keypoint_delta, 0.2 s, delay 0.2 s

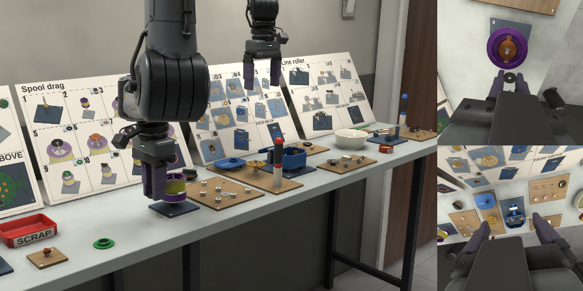R 124 221 1458, 0 100 0, 75 0 66, 94. L -137 395 1052, 0 100 1, 63 0 -77, 27. Camera 1254, 0 27 96, 100 0 0

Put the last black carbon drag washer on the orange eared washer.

R500500500 L533446541496500503502500496
